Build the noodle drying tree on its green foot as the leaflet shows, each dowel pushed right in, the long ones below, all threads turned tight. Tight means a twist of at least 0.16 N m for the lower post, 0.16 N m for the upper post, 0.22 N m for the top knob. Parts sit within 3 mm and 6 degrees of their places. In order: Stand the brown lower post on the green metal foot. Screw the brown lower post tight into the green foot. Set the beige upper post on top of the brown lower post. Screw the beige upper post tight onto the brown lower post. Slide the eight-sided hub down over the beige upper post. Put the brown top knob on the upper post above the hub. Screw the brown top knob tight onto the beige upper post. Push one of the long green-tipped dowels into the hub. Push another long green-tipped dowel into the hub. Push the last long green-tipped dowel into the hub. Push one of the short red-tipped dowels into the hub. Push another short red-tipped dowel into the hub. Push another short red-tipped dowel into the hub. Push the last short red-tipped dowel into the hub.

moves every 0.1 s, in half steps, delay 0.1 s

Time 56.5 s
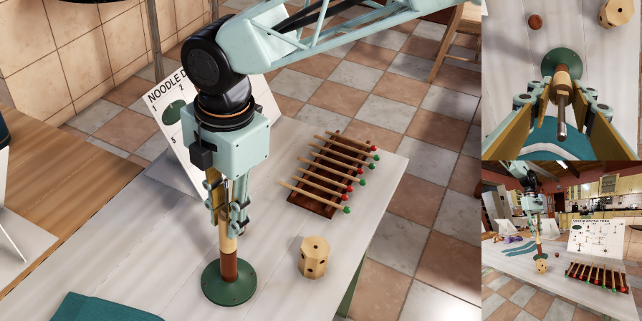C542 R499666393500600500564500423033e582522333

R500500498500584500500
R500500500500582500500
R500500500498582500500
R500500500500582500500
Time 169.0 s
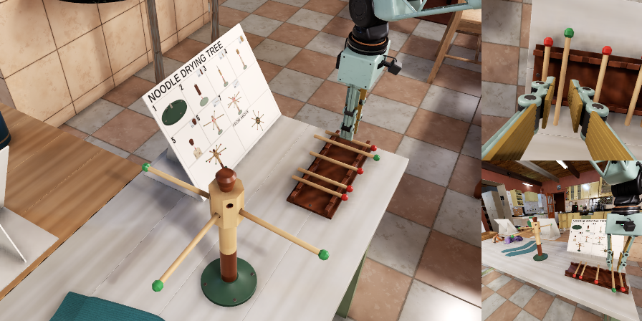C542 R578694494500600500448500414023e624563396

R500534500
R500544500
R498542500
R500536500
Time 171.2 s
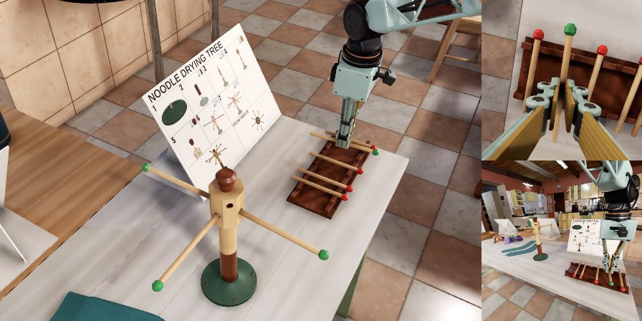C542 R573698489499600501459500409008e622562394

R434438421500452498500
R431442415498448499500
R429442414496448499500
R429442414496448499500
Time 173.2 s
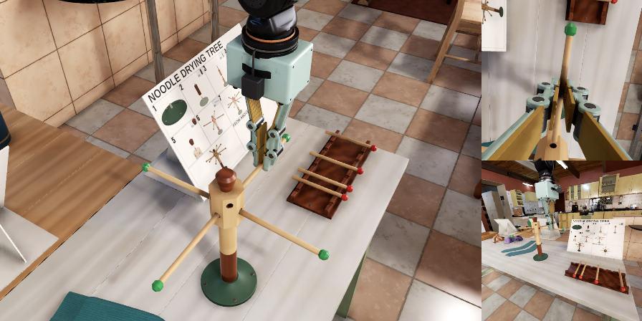C542 R517652420500600500584500446008e595520346

hold
hold
hold
R498500499
R495500495
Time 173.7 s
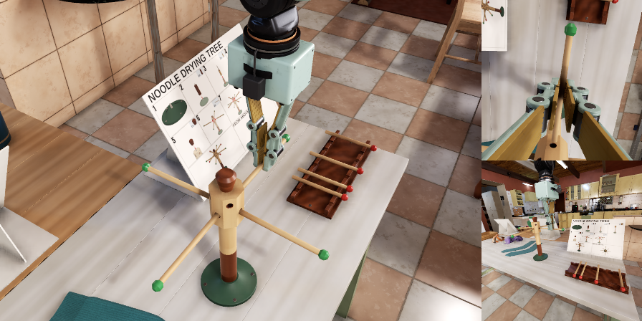C542 R517652420500600500584500446008e595519346

R494500491
R494500491
R494500491
R493500489
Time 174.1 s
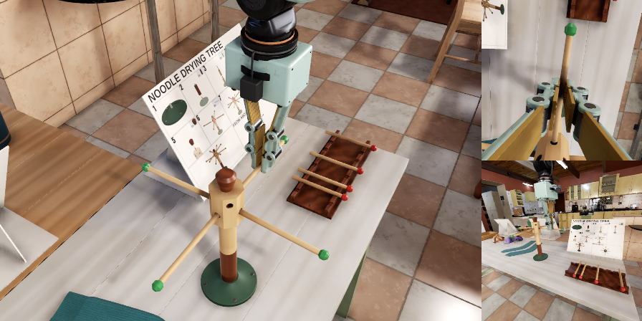C542 R516652419500600500584500446008e595519345

R493500489
R493500489
R493500489
R493500489
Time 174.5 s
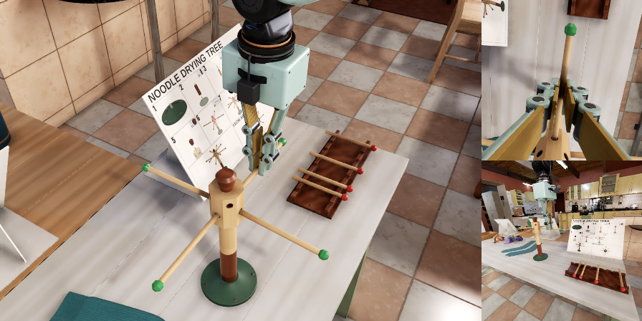C542 R514652417500600500584500446008e594519344

R493500489
R493500489
R493500489
R494500491
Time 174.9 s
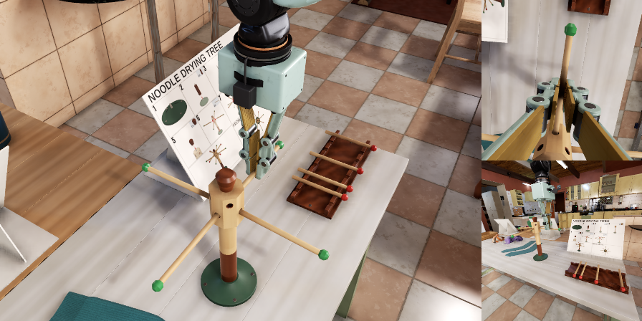C542 R513652415500600500584500446008e593518343

R496500493
hold
R500500500
hold
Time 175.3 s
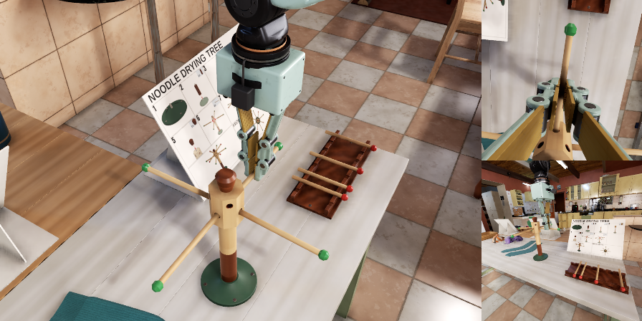C542 R512652414500600501584501446008e593518342

hold
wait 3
R500500498500500500518
hold
hold
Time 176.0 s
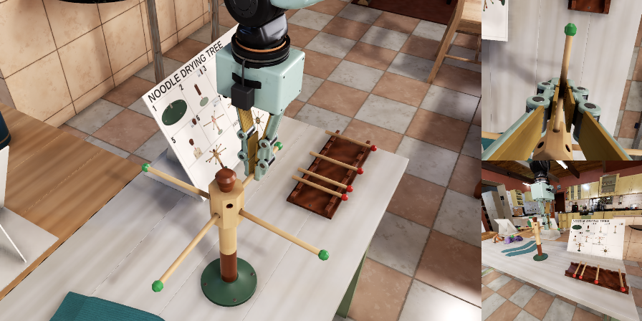C542 R512652414500600501584500446009e593518342

hold
hold
R504492501500502500500
R511482504500506500500
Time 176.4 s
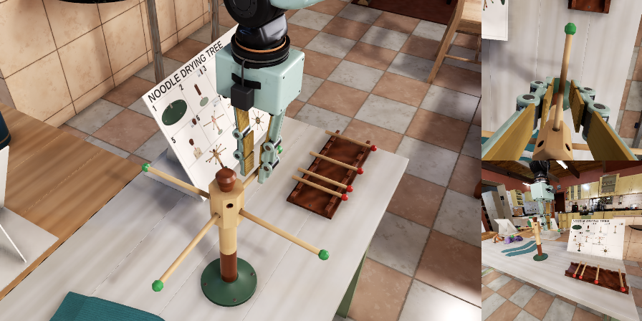C542 R512652414500600500584500446026e593518342

R528468508500516500500
R551460515500528500500
R571464525498542500500
R584480536498554500497
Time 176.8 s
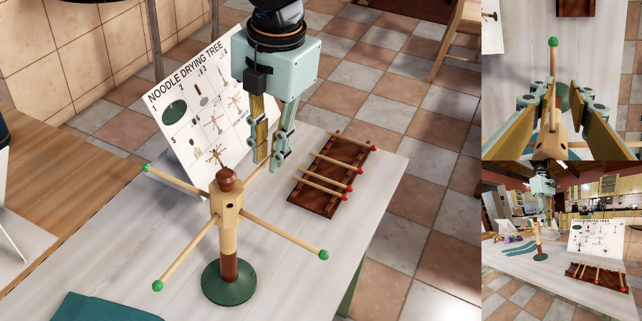C542 R520646416500600501575501434026e598513341

R580516551498562499500
R571546558498566499500
R558576567500566498500
R551592570500566498500
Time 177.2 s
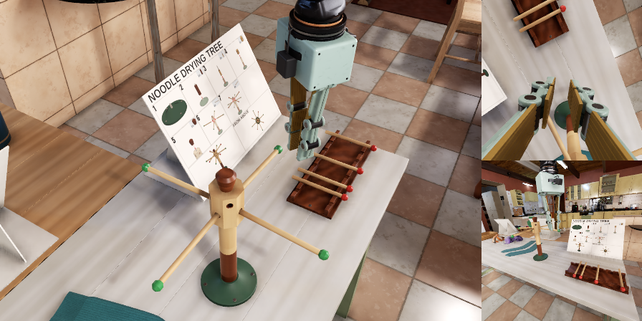C542 R536651427499600499537500407023e607511347

R546600574501566498500
R544602574501566498500
R543600572504566499500
R541600573504564499500
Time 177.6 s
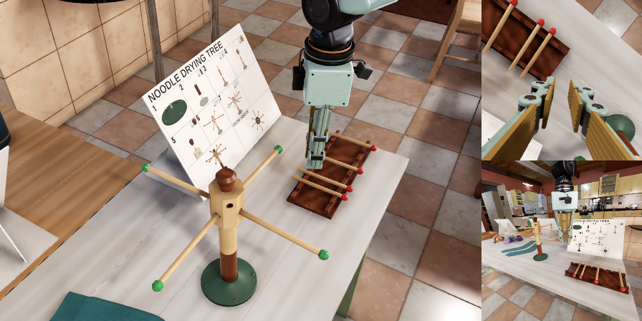C542 R546671442500600498489498401023e607524361

R537594561504556499500
R530582551504544501500
R520558532504528501500
R508538519504514501500
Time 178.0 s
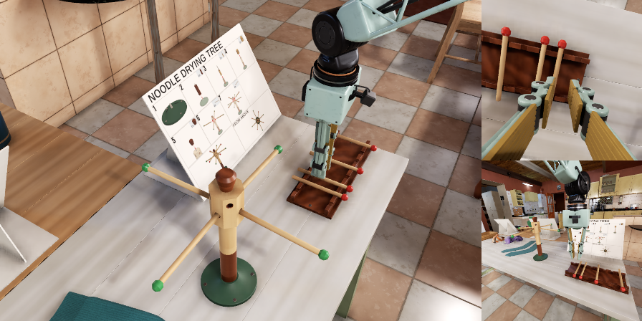C542 R554691454500600498451498413023e609540375

R502520508504506501500
hold
hold
hold
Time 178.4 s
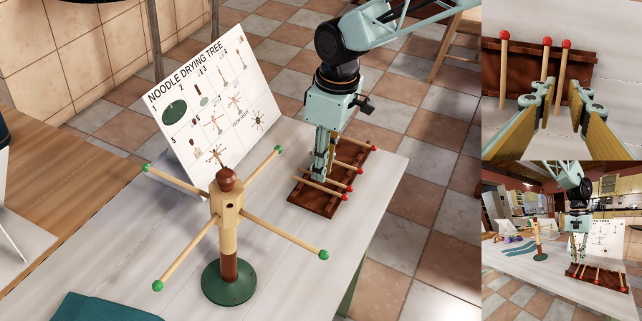C542 R554694455499600499448499414023e609541376

hold
R500500500
R500502500
R500510500
R502522500
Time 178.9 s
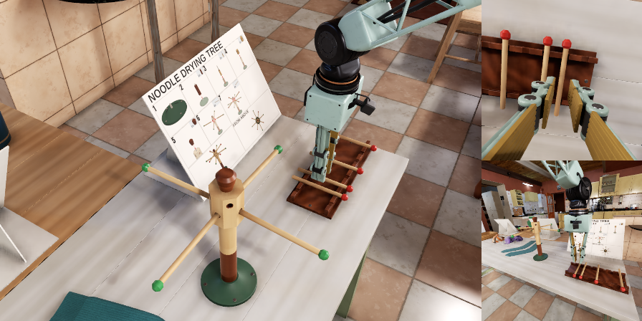C542 R554694455499600500449500414023e609541376

R502536500
R502544500
R500544500
R500536500
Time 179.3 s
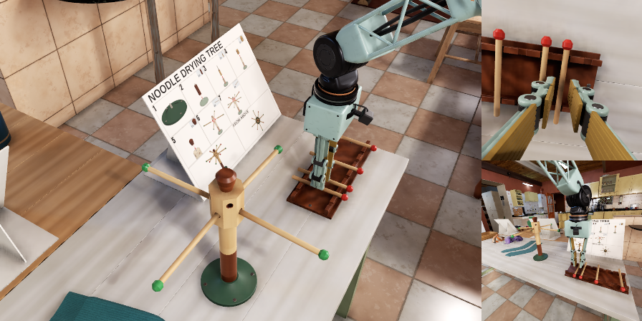C542 R555702455500600500449499414023e608545377

R500522500
R500512500
R500506500
hold
